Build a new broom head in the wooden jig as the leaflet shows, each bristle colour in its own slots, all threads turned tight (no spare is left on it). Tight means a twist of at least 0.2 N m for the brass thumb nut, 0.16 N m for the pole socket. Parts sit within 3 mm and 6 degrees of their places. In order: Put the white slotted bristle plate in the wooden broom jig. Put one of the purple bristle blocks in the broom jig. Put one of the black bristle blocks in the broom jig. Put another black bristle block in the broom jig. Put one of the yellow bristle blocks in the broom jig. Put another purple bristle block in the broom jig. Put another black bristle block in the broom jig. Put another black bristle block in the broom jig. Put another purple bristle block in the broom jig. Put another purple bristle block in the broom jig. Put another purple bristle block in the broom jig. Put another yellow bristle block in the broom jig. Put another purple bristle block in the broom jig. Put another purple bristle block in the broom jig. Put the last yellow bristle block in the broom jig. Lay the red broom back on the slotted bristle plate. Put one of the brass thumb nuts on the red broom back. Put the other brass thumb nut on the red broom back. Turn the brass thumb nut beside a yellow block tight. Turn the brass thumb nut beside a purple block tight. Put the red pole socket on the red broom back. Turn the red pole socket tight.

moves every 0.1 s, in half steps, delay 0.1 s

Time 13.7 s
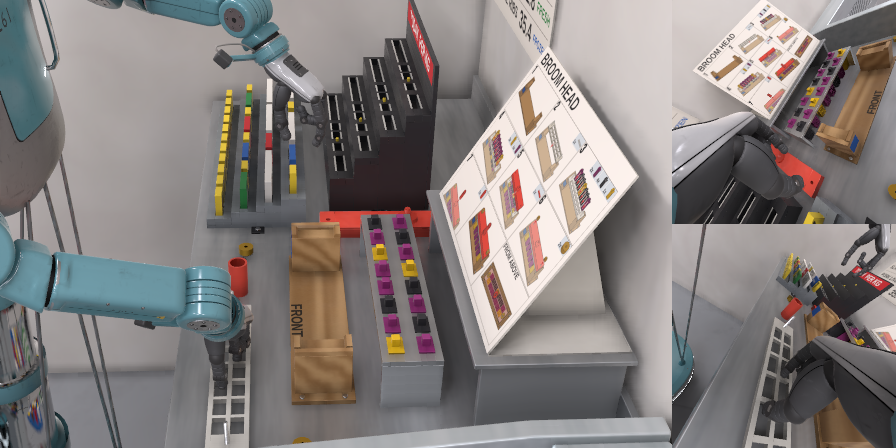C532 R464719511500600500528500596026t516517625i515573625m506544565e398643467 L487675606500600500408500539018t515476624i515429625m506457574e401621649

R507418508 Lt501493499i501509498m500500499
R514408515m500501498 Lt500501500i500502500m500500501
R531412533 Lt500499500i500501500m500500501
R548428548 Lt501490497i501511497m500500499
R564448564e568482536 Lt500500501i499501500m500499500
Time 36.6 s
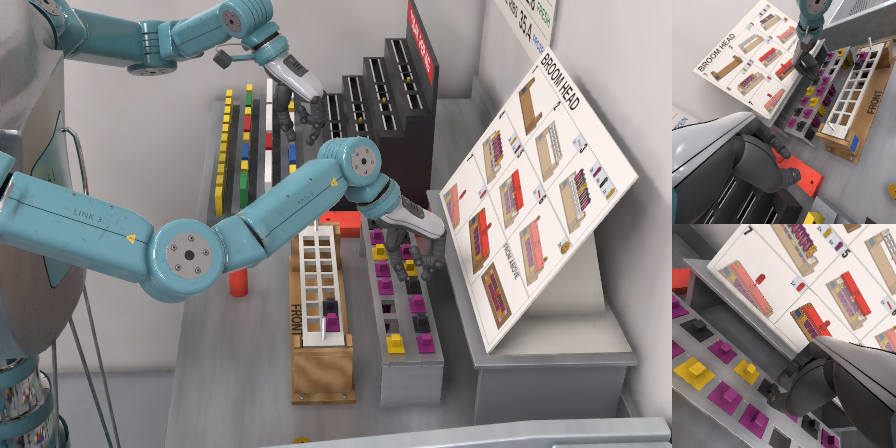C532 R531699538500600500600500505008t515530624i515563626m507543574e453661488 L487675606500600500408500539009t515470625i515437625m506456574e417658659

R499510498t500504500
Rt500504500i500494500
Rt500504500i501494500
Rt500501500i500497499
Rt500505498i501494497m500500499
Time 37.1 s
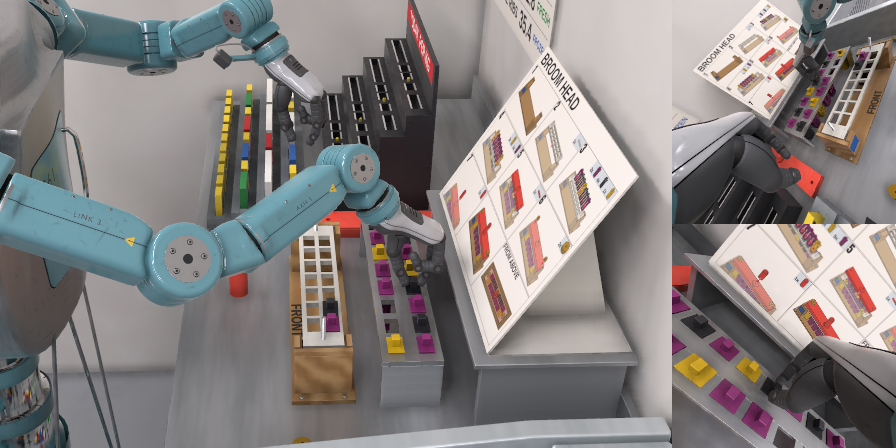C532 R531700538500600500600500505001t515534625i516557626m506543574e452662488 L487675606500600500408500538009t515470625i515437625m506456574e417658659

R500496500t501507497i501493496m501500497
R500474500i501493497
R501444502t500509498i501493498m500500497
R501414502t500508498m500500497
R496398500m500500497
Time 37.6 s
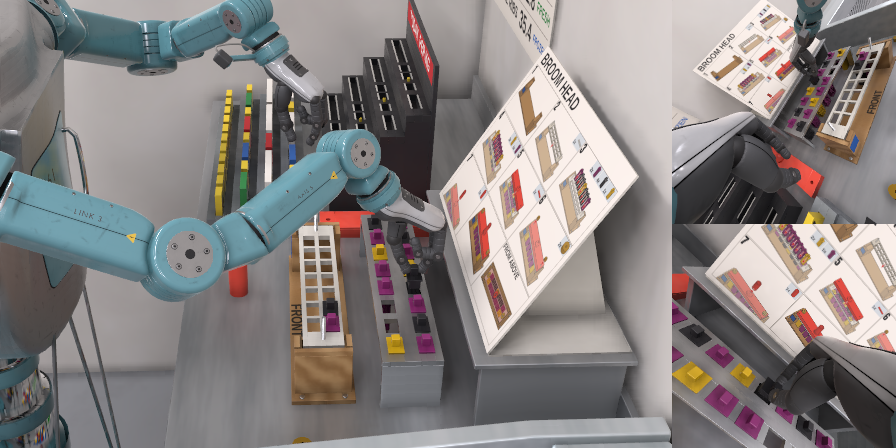C532 R531690538500600500600500505001t515535624i516557625m506543570e454658488 L487675606500600500408500538009t515470625i515437625m506456574e417658659

R468410498i501492498m500500497e513474483
R439434492500502500500
R414464489500504500500t501507498m500500497e495518456
R400488488e494514443
R396502490499502503500e496502435
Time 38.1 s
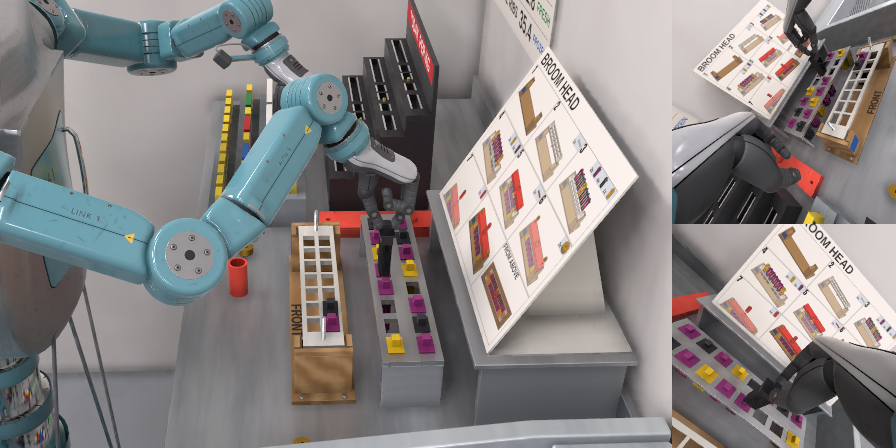C532 R514675537501600501600499503001t515535624i516557626m507544566e455657478 L487675606500600500408500539009t515470625i515437625m506456574e416658659

R401512490m500500497e495502445
R425530491499502503500e490516464
R455542494
R480530498m500501499
hold
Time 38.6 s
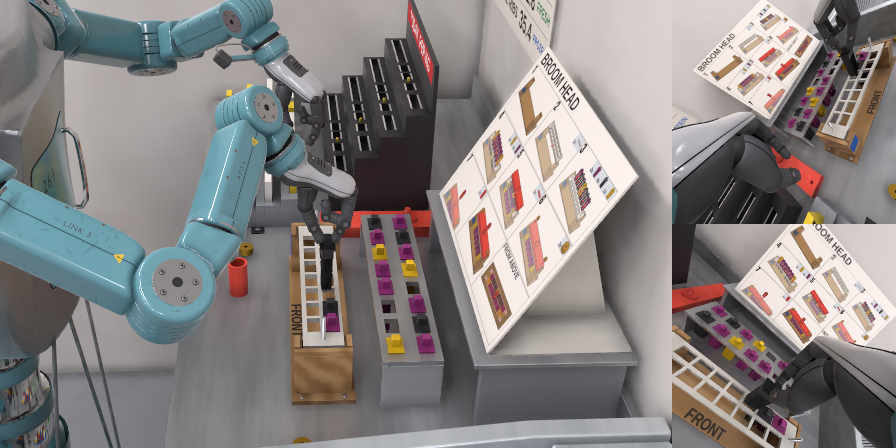C532 R498681535501600500600499502001t515535624i516557626m507544563e452661469 L487675606500600500408500538009t515470625i515437625m506456574e417658659

R498502501
hold
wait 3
R507504496502500499500
R511506491503502498500
R509506492
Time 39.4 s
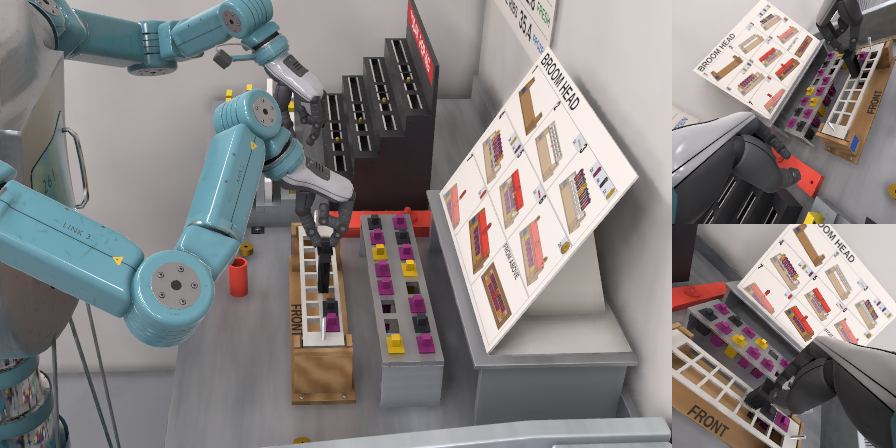C532 R498682534501600501600499502001t515535624i516557626m507545563e452662468 L487675606500600500408500538009t515470625i515437625m506456574e417658659

R503506498502500499500
R500512500
R500514500
R500510500
hold
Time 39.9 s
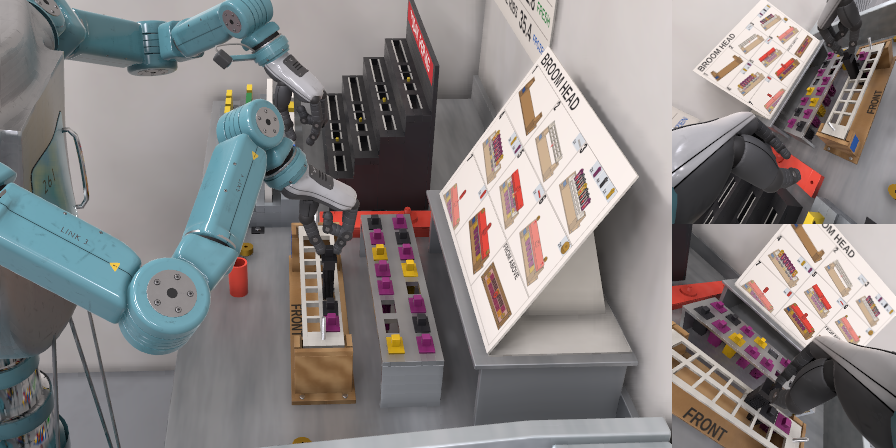C532 R499684534501600502600499502001t515535624i516557626m507545563e451663468 L487675606500600500408500539009t515470625i515437625m506456574e417658659

hold
hold
R502528499
R502558499
R500566500
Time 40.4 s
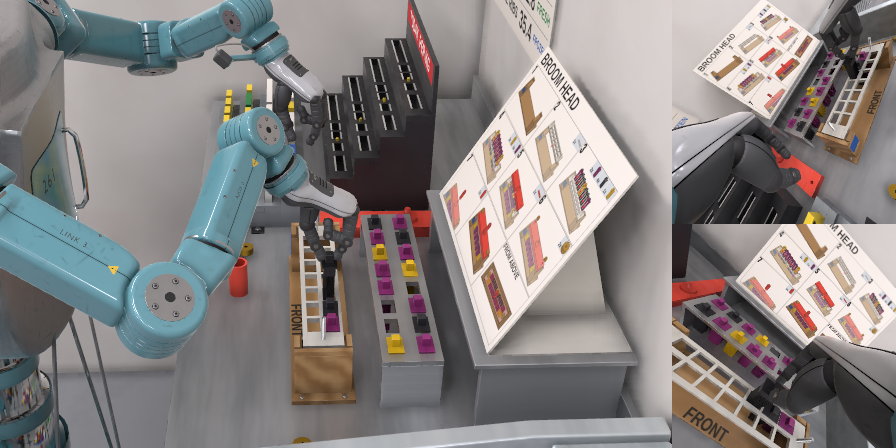C532 R499688534501600502600499502001t515535624i516557626m507545563e450664467 L487675606500600500408500538009t515470625i515437625m506456574e417658659

R498554501
R500532500
R500512500
hold
hold
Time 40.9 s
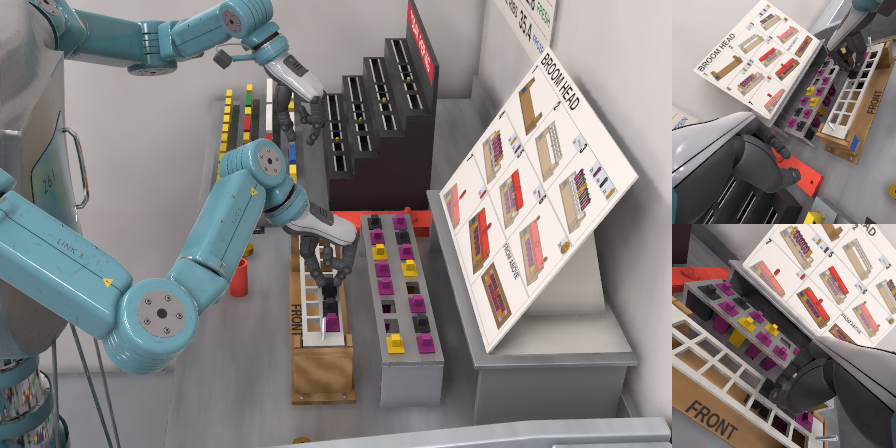C532 R499698534501600502600499501001t515535624i516557626m507545563e447669466 L487675606500600500408500538009t515470625i515437625m506456574e417658659

hold
R500508500
R500516500t501506499i501494498
R500514500t500502499i500498499
Rt500499500i500501500
Rt500499500i500501500
R500496500t500498500i500502500
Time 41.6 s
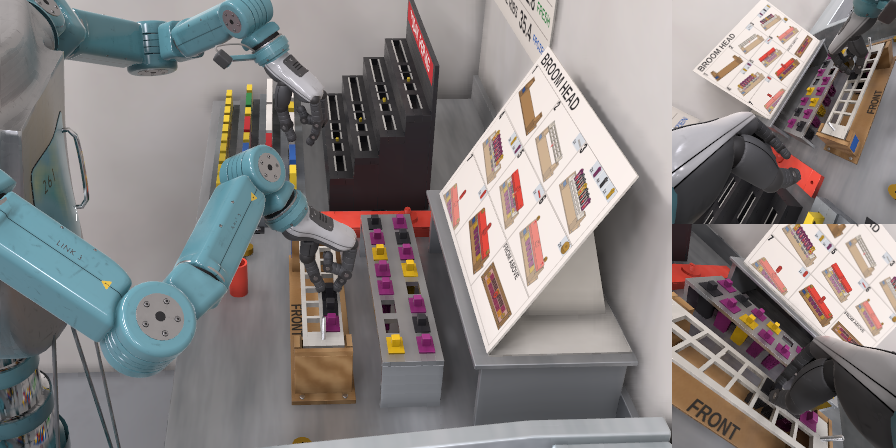C532 R499700534501600502600499501002t515534624i516558626m507545563e446670466 L487675606500600500408500538009t515470625i515437625m506456574e417658659

R500486500t500498500i499502500
R501474502t500496500i499504500
R511464507t500497500i499505500m500500502e517476509
R528462516t501499500m500499505
R553472526498498501500m500499504
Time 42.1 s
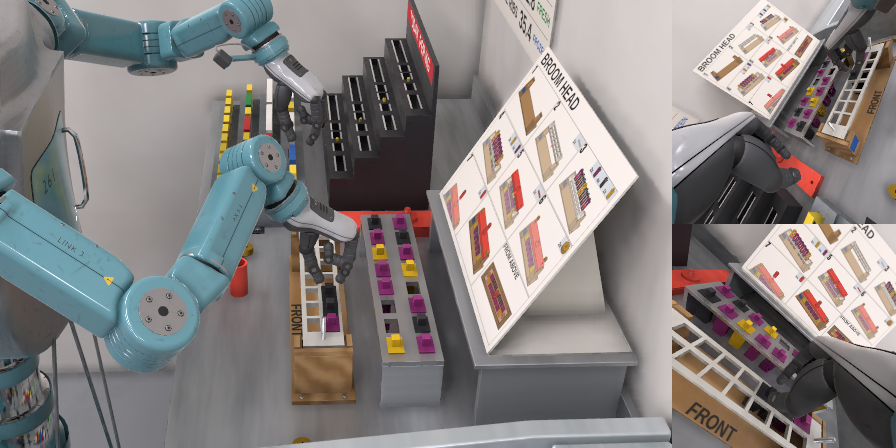C532 R501694535501600502600499502009t515529624i515563626m507545564e449666469 L487675606500600500408500538009t515470625i515437625m506456574e416658659

R571486537m500499507
R579494542498498501500
R580500543m500500505
R581504542499498498500
R576510541499496498500m499500502
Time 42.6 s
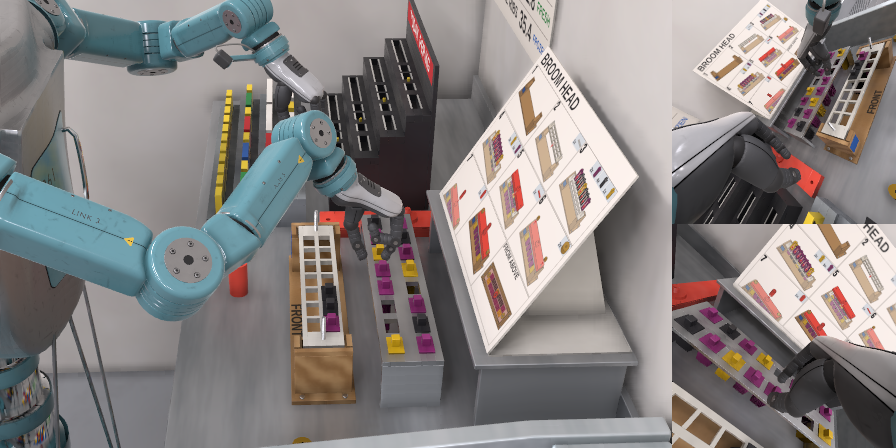C532 R518692543499600501600501503009t515530624i515564626m507543572e454659482 L487675606500600500408500538009t515470625i515437625m506456574e417658659

R554526528e508466551
R531538516e503478528
R515536505e500494512
R505528501t500502500i501496500e499500503
R502518499t500504500i501494500e501500497
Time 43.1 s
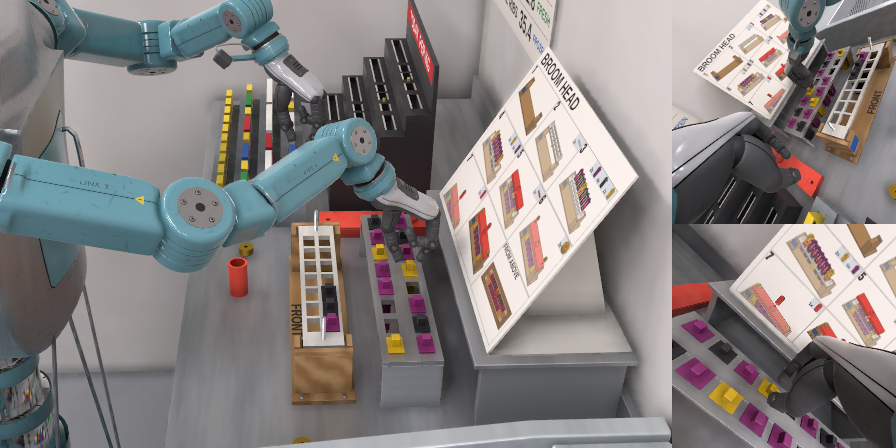C532 R530699550500600500600500505008t515530624i515564626m506543573e456651494 L487675606500600500408500539009t515470625i515437625m506456574e416658659

R502508499i501493500e502496496
Rt499504500i500493499
Rt499504500i500493499
Rt500501500i500497499
Rt501506498i501494498m500500499
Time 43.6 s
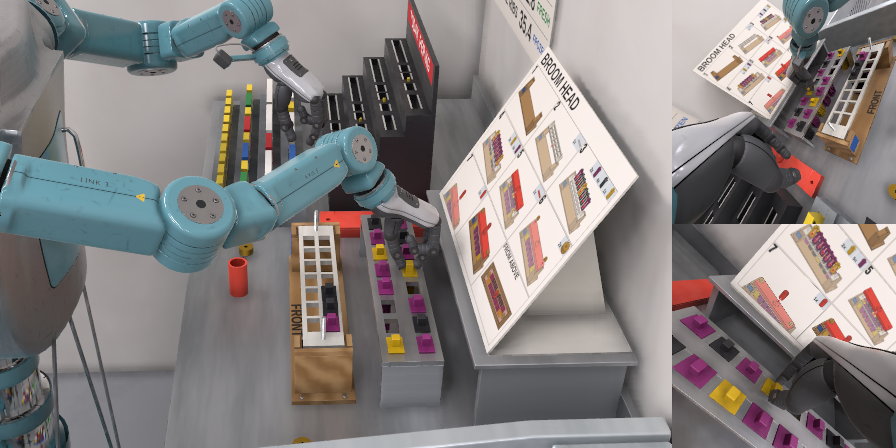C532 R530700550500600500600500505002t515533625i516557626m506543574e456651494 L487675606500600500408500538009t515470625i515437625m506456574e417658659

R500496500t501508497i501492497m501500497
R500474500e509480492
R500444500t501509498i502491498m500500497e513464487
R499416498t501508498m500500497e514454489
R495400499m500500497e513454487
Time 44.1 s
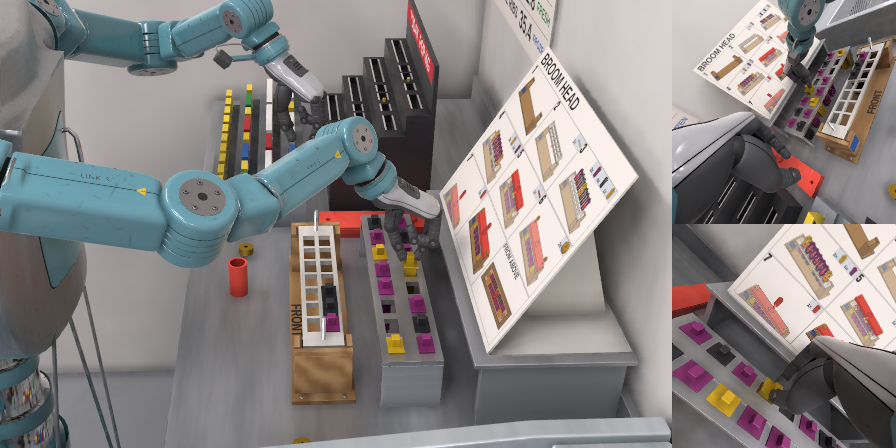C532 R530695550500600500600500505001t515534624i516557626m507543571e458647492 L487675606500600500408500538009t515470625i515437625m506456574e417658659

R469410495
R438434490501502502500m500500497
R414464484
R400488481498502501500
R395502481498504501500m500500497e493522450
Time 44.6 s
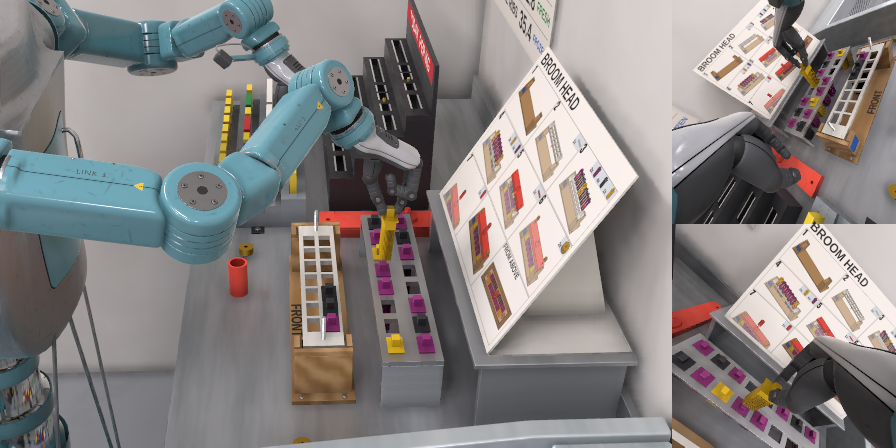C532 R516675548501600501600499504001t515534624i517556626m507543566e460644480 L487675606500600500408500539009t515470625i515437625m506456574e417658659

R402510484
R427528488
R455542492499502503500i500492497m500501499
R480532498
hold
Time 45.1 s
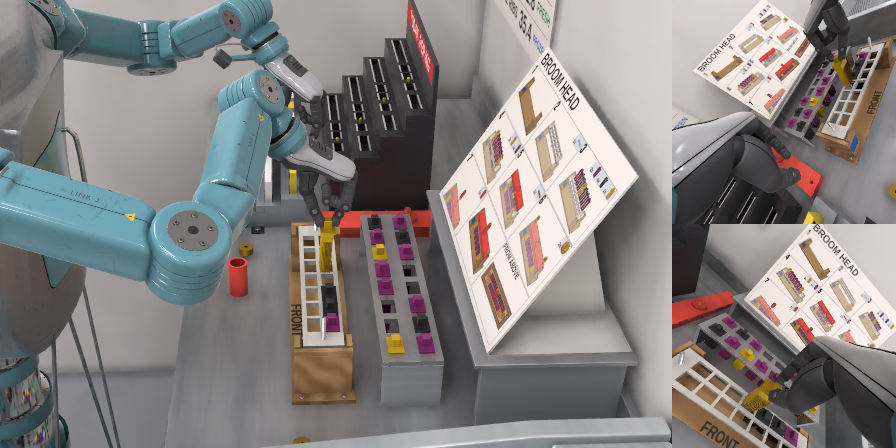C532 R497681544500600500600500502001t515534624i516556626m507544563e458650473 L487675606500600500408500539009t515470625i515437625m506456574e416658659

R500502500
hold
hold
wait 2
R506504494502500496500
R513506490503500493500
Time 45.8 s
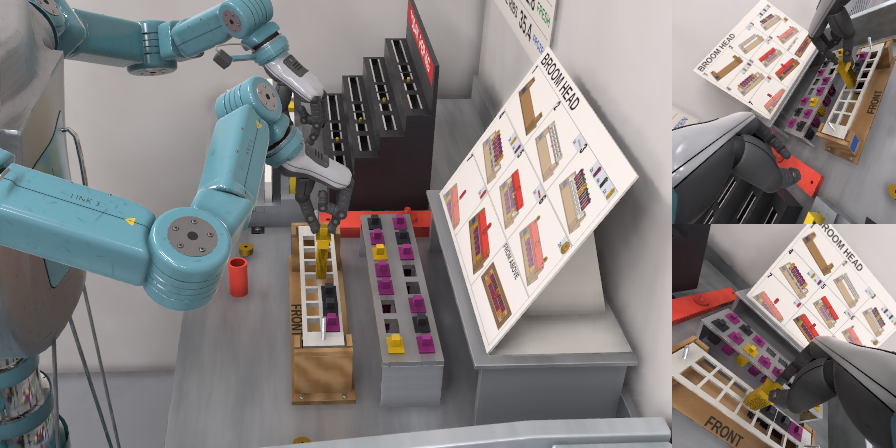C532 R497681544500600500600500501001t515534624i516556626m507544563e458650473 L487675606500600500408500539009t515470625i515437625m506456574e417658659

R511506491
R503506498
R500510500
R500514500
R500512500
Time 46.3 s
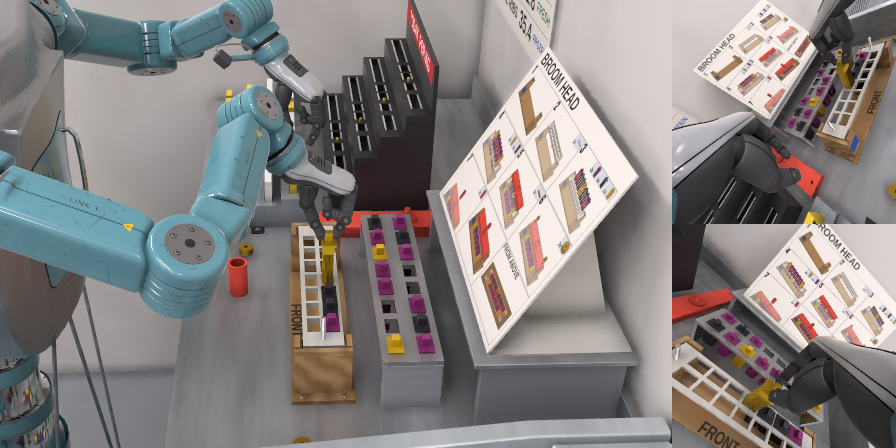C532 R499683543503600502600497501001t515534624i516556626m507544563e457652471 L487675606500600500408500539009t515470625i515437625m506456574e417658659

hold
R500500500
hold
R500504500
R500528500
R500556500
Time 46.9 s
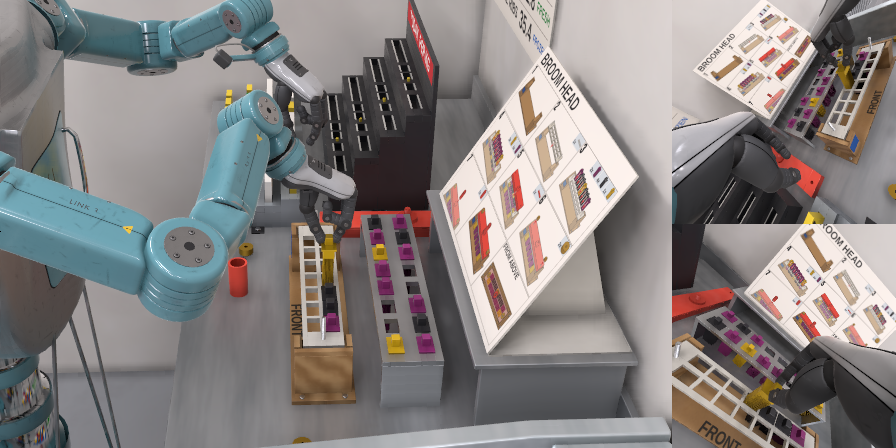C532 R499685543503600502600497501001t515534624i516556626m507544563e456653471 L487675606500600500408500539009t515470625i515437625m506456574e417658659

R500564500e489526493
R500554500e490520495
R500532500e493512497
hold
hold
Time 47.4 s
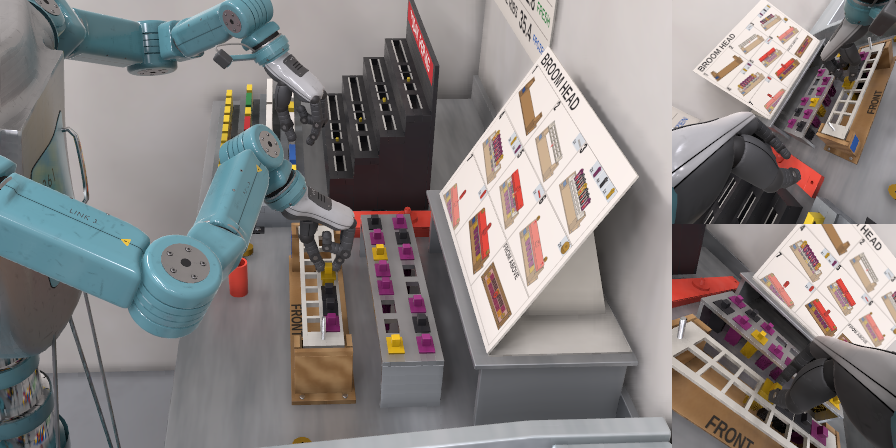C532 R499698543503600502600497501001t515534624i516556626m507544563e454658471 L487675606500600500408500539009t515470625i515437625m506456574e417658659

hold
hold
R500508500
R500516500t501506498i501494498
R500514500t500502499i500498499
Rt500499500i500501500 L503500498
